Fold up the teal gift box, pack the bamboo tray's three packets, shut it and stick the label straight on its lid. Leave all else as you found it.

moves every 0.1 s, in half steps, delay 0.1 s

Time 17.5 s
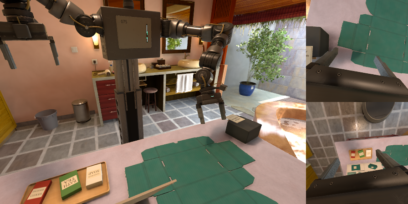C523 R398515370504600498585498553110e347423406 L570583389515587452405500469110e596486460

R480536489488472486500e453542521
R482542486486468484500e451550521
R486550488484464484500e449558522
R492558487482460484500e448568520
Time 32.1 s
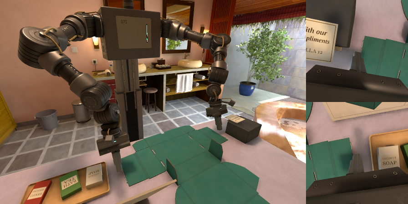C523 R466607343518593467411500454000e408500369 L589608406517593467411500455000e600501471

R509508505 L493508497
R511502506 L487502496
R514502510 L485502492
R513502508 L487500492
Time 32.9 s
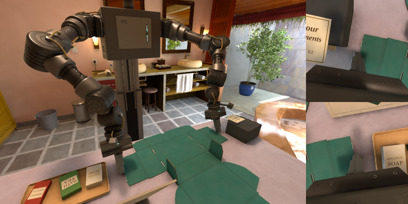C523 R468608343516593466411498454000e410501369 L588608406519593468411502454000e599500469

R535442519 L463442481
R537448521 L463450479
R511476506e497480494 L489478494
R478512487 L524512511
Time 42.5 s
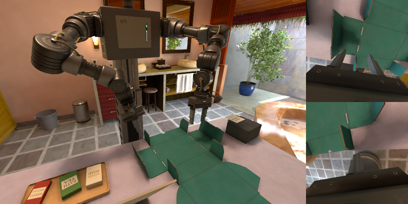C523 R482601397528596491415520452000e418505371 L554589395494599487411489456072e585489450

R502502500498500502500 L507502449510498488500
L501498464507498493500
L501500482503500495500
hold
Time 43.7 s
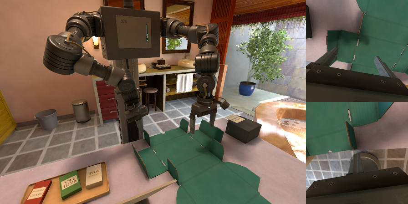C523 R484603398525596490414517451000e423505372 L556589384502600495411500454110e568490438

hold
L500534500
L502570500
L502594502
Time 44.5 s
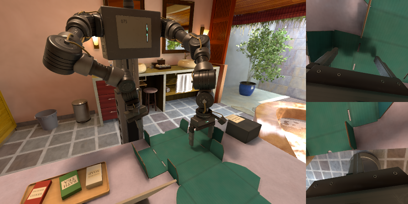C523 R484603398525596490414517451000e423505372 L556608383502600496411500455110e558504438

R514498482 L500528502
R517486475496500501500 L500522500
R516474473492502501500
R518466469488502500500
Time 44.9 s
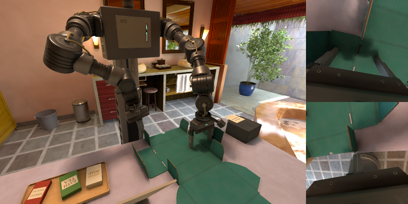C523 R485602396525596489414516451000e424504372 L556610383502600495411500455110e554507437

R521464463486502500500
R525466452484502500500
R530472443482504501500 L500522502
R535482434482504501500
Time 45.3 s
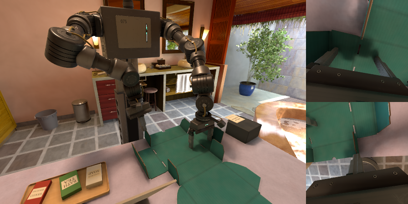C523 R488595391525595480414512451000e427499371 L556610383502600495411500454110e554507437

R536492430480504501500e533484503
R534504430482504503500e533490505
R533510433482504503500
R528520439484504502500
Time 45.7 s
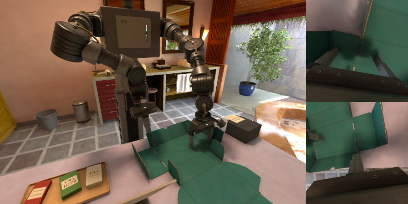C523 R495591378523591467412505452000e435495371 L556610383503600495411500454110e554507437

R523524448486504500500
R513526468
hold
R499518496
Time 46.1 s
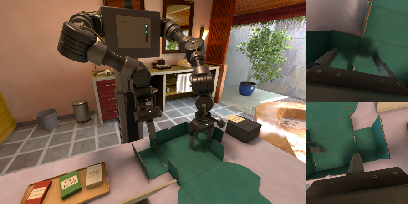C523 R499592370523588459411502454000e437496372 L556610383503600495411500454110e555507437

hold
hold
R501520494500500502500 L500524502487502492500
R504522487 L500522502474502486500e573492530
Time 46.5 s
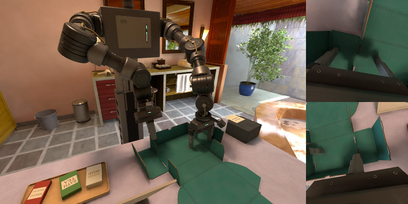C523 R499592370523588458411502454000e437496372 L556610383503600495411500454110e555507437

R506524485498498502500 L500520502465502481500
R506524485 L501520504465502481500
R503522490500498502500 L501520504463502481500
R501514490 L501520504467502483500
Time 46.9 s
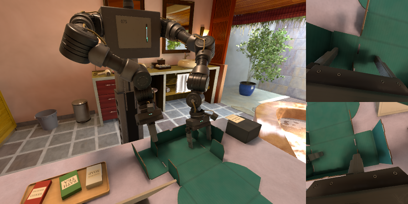C523 R501593368523587457412500453000e438497373 L556610383515595471411500454110e568504443

R509488477501496494500 L501520504480500489500
R520464455500494488500 L501522504493500497500
R534462428498494486500
R544478415497496492500 L499522504
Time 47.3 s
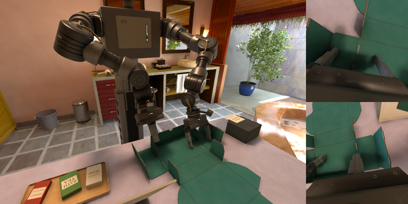C523 R504588361530585457413505450000e434493371 L556609383520590461411500454110e573505446

R553496405497498496500e525494506
R557502403498500498500e540498512
R555504403496500499500
R551506406495500497500
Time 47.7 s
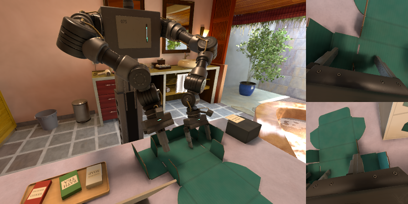C523 R512588345531584456414506450000e438493372 L556609383520590461411500454110e573505446

R546522416
R540540427501498496500
R531562447503496495500
R523576460503496495500
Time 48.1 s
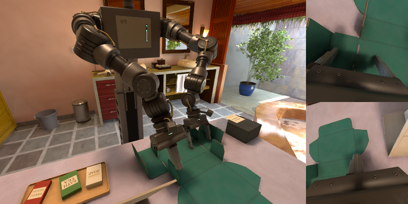C523 R521594328534583456414508449000e450501379 L556609383520590461411500454110e573505446

R510564484
R497526508
R486490528498500500500
R479472539496502501500
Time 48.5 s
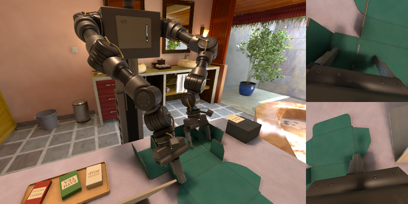C523 R522600327535583457415509448000e454508384 L556609383520590461411500454110e573505446

R476468546494504501500
R475470550492504503500
R474476554492504503500
R472484557495504505500e475476483
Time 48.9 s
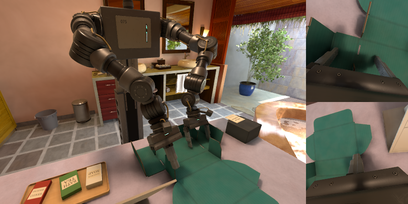C523 R517593335534580451414506450000e444501376 L555609384520590461411500455110e573505446

R470498561495504505500e484488490
R470510561495504505500
R470522559497504505500
R470536557499504506500
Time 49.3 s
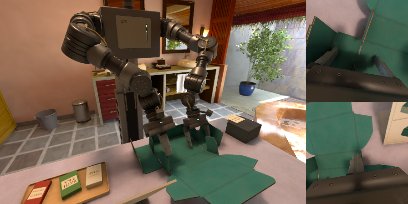C523 R513589345532577444412502452000e440497373 L555609384520590461411500455110e573505446

R474544544501502506500
R483544525
hold
hold
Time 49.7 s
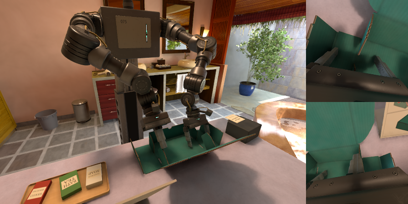C523 R509589353531575441412500453000e439499374 L555609384520590461411500454110e572505446

hold
R493536507507504503500
R488534518506506501500
R486536526
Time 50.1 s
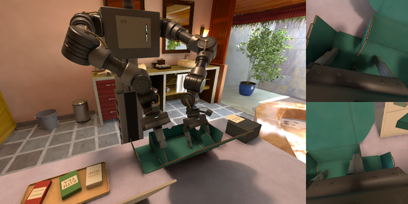C523 R509590354530575441411500454000e439499374 L555609384520590461411500454110e573505446

R485536522
R485536520
R486536518
R488534516502502502500
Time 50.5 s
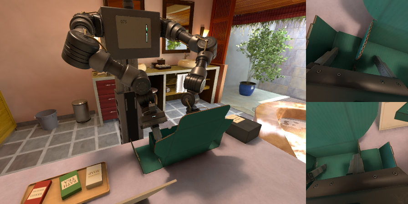C523 R505593361529576442411500455000e437503374 L555609384520590461411500454110e573505446

R491530509
R496522503
hold
hold
